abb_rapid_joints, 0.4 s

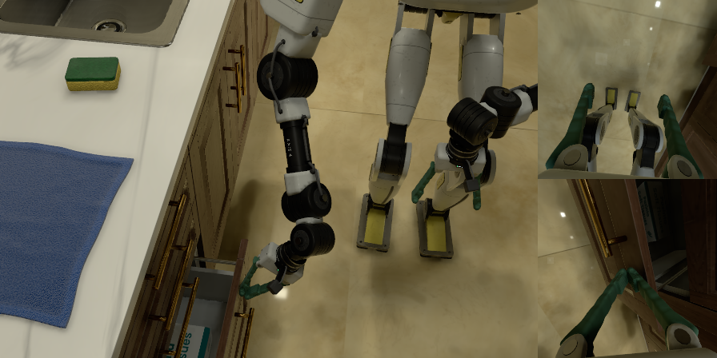R joints 58 17 -52 47 6 -69 41, 556 -432 219, 12 -58 -80, -10 -81 57, 0. L joints 36 1 -50 104 5 -104 46, 355 5 400, 0 0 -100, 0 -100 0, 124. Torso joints 323. Camera 1305 -263 1518, -64 -10 -76, -15 99 0
T_ROB_R: MoveAbsJ [58.0,17.2,-51.9,46.6,5.9,-68.8,41.0], vmax, fine, tool0;
T_ROB_R: g_MoveTo 0.0;
T_ROB_L: MoveAbsJ [35.9,0.8,-50.5,103.8,5.0,-104.1,45.6], vmax, fine, tool0;
T_ROB_L: g_MoveTo 124.0;
Set_torso [322.7];

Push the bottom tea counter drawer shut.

T_ROB_R: MoveAbsJ [61.1,16.9,-58.9,34.5,11.0,-64.2,42.3], vmax, fine, tool0;
T_ROB_R: g_MoveTo 0.2;
